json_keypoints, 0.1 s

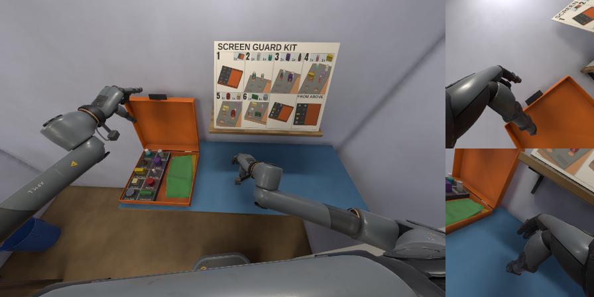R 469 -103 146, 13 20 -97, 99 8 14, 70, tips 17 3 124, 27 90 125, 6 90 125, -16 90 121. L 626 273 406, 70 -21 -68, -64 23 -73, 69, tips 17 13 122, 29 -101 125, 6 -44 75, -13 -40 67. Base. Head -5 50. Camera 127 -7 718, 64 -6 -77, -9 -100 0
{"right": {"points": [453.8, -126.8, 262.9, 424.3, -106.3, 139.8, 513.3, -99.2, 152.7], "thumb": [16.7, 3.1, 123.6], "index": [27.5, 89.5, 124.8], "middle": [5.6, 90.0, 124.6], "ring": [-16.5, 90.2, 121.1]}, "left": {"points": [541.8, 298.2, 487.6, 597.3, 283.7, 373.2, 654.7, 263.3, 438.4], "thumb": [16.9, 13.1, 121.8], "index": [28.6, -101.4, 125.0], "middle": [5.6, -43.8, 75.2], "ring": [-13.1, -40.5, 66.8]}, "base": [0.0, 0.0, 0.000], "head": [-0.087, 0.874]}

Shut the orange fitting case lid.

{"right": {"points": [453.9, -126.8, 262.9, 424.5, -106.3, 139.8, 513.4, -99.2, 152.7], "thumb": [16.9, 3.2, 123.7], "index": [27.9, 89.7, 124.8], "middle": [5.6, 89.6, 124.7], "ring": [-16.3, 90.4, 121.1]}, "left": {"points": [542.6, 297.4, 471.3, 584.4, 287.3, 350.7, 650.1, 268.5, 408.0], "thumb": [17.0, 13.1, 121.9], "index": [28.7, -105.7, 123.6], "middle": [5.6, -44.3, 74.5], "ring": [-13.0, -40.5, 66.7]}, "head": [-0.085, 0.873]}
